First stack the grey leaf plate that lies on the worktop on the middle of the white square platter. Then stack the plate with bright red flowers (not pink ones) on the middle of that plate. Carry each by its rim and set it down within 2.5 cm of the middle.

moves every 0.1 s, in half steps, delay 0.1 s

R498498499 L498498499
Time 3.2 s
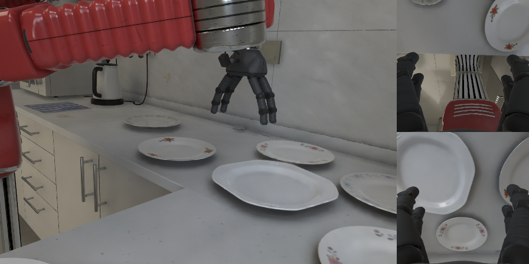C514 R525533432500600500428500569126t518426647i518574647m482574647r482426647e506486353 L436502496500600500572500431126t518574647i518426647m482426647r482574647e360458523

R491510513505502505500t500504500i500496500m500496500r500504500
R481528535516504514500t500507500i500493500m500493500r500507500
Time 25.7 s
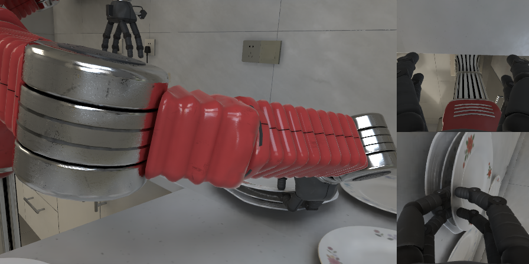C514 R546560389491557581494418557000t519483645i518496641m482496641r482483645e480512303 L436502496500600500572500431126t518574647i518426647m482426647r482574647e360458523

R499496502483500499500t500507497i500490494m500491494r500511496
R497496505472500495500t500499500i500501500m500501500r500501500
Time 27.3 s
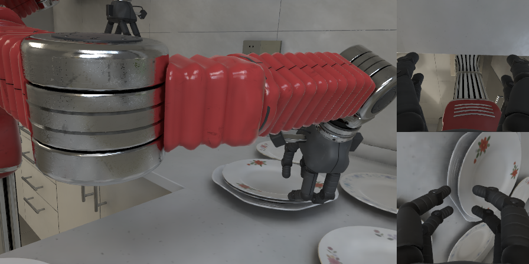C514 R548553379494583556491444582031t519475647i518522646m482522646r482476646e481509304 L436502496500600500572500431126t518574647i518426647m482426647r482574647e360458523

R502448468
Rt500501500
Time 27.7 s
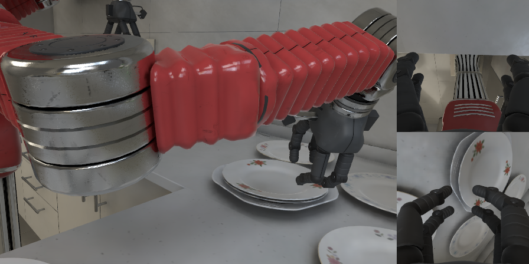C514 R548545374494583556491444582029t519477647i518522646m482522646r482477647e480510303 L436502496500600500572500431126t518574647i518426647m482426647r482574647e360458523

hold
hold
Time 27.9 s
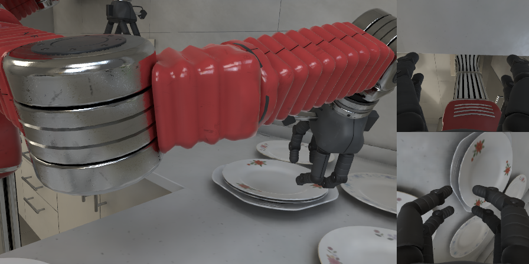C514 R548545374494583555491444582029t519478647i518522646m482522646r482477647e480510303 L436502496500600500572500431126t518574647i518426647m482426647r482574647e360458523

hold
R500498500
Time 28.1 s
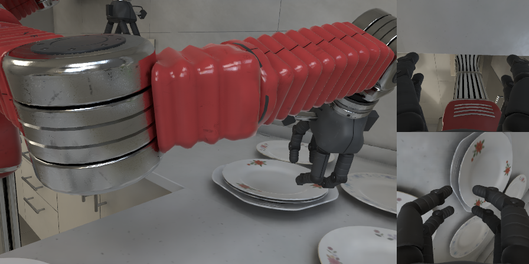C514 R548545374494583555491444583029t519478647i518522646m482522646r482477647e480510303 L436502496500600500572500431126t518574647i518426647m482426647r482574647e360458523

hold
R499498498
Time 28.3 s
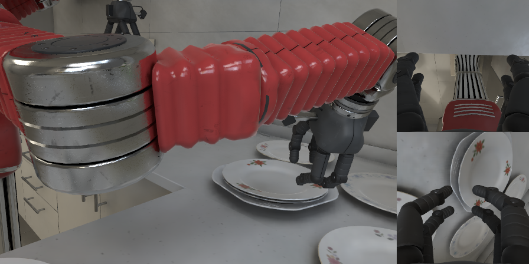C514 R548545374494583555491444583029t519478647i518522646m482522646r482477647e480510303 L436502496500600500572500431126t518574647i518426647m482426647r482574647e360458523

R499498498
hold
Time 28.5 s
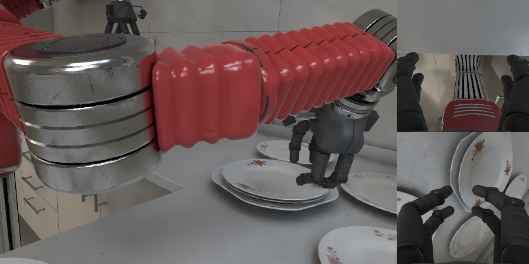C514 R548545374494583555491444583029t519478647i518522646m482522646r482477647e480510303 L436502496500600500572500431126t518574647i518426647m482426647r482574647e360458523

R501480489t500497500i500503500m500504500r500497500
R502450470t500493500i500507500m500507500r500493500
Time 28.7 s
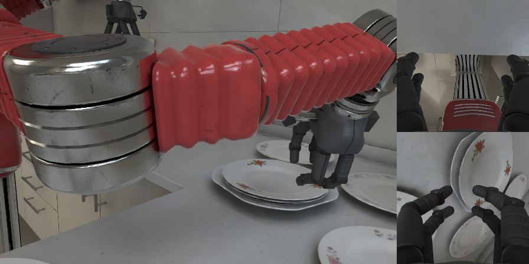C514 R548544373494583555491444583030t519477647i518523646m482522646r482477647e480510303 L436502496500600500572500431126t518574647i518426647m482426647r482574647e360458523

R503436460t500490500i500510500m500510500r500490500
R502442464t500489500i500512500m500512500r500489500
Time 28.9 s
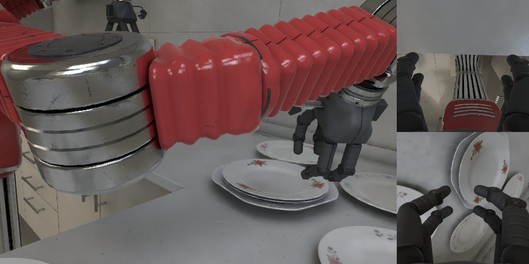C514 R549539370494583556491444582037t519473647i518526647m482526646r482473647e480510303 L436502496500600500572500431126t518574647i518426647m482426647r482574647e360458523

R502460477t500489500i500512500m500512500r500489500
R499482490t500489500i500512500m500512500r500488500
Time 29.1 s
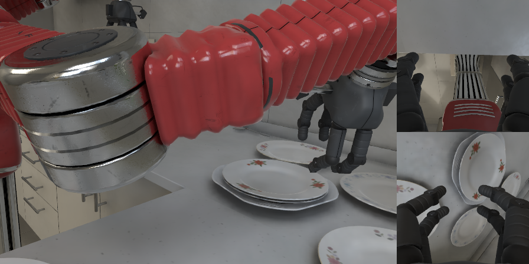C514 R549533366494583556491444582054t519465647i518535647m482535646r482465647e481510303 L436502496500600500572500431126t518574647i518426647m482426647r482574647e360458523

Rt500489500i500512500m500512500r500488500
Rt500489500i500512500m500512500r500488500
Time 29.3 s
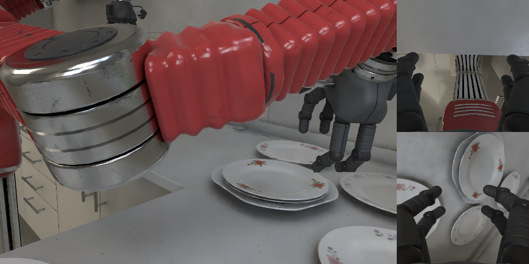C514 R549532366494583556491444582065t519459647i518540647m482540647r482460647e481510303 L436502496500600500572500431126t518574647i518426647m482426647r482574647e360458523

Rt500489500i500512500m500512500r500488500
Rt500488500i500512500m500512500r500488500
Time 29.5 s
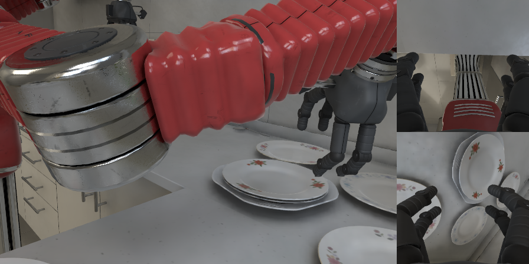C514 R549532366494583556491444582079t519453647i518547647m482547647r482453647e481510303 L436502496500600500572500431126t518574647i518426647m482426647r482574647e360458523

Rt500488500i500512500m500512500r500488500
Rt500488500i500512500m500512500r500488500
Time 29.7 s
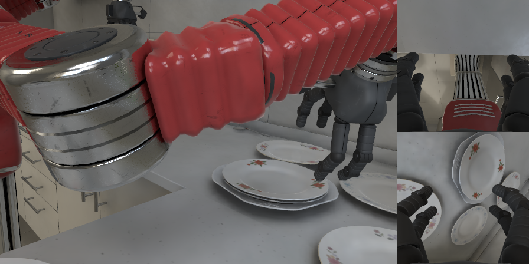C514 R549532366494583555491444582097t519443647i518556647m482556647r482444647e481510303 L436502496500600500572500431126t518574647i518426647m482426647r482574647e360458523

Rt500488500i500512500m500512500r500488500
R499496498t500489500i500511500m500512500r500488500
